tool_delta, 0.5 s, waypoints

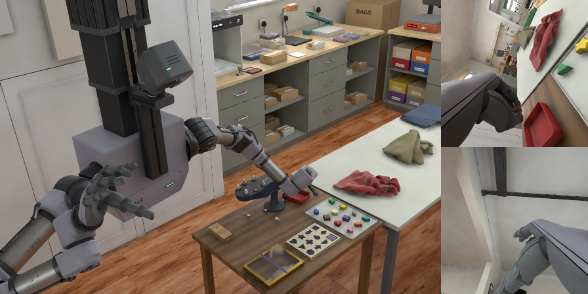R -185 457 713, 93 -9 -35, -16 -97 -16, 96, tips 15 -12 123, 26 105 124, 5 106 125, -16 106 122, -40 102 103. L 313 1128 1761, -21 82 54, -66 29 -69, 10, tips 15 -32 124, 21 -59 126, 5 -57 125, -12 -43 56, -28 -40 51. Base. Camera 1232, -3 46 89, 100 7 0

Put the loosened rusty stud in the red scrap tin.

R500499500500500500500i500500500r500500500 L505503520500500500490t502488497i499510496m500502499r500500500l500501501 B500500500
